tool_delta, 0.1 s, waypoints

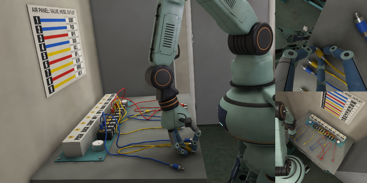R 115 403 724, 27 96 -5, -94 28 17, 18, tips 0 -22 147, 13 8 146, -13 8 147. Base. Camera 1271, -3 26 96, 99 11 0

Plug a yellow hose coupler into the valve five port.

R500501502499500499495t500500499i496498500m502499500 B499500500
